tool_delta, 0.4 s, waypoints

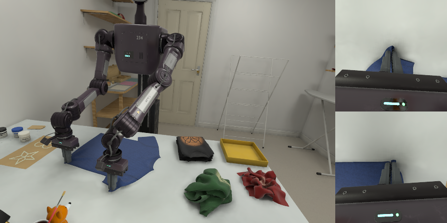R -443 533 695, 0 100 -1, -97 0 25, 3. L -185 533 547, -2 100 -9, -97 0 26, 3. Base. Camera 548, 2 34 94, 100 -7 0

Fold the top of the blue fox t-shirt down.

R497500495500503500497 L493498488500503499497 B500500500
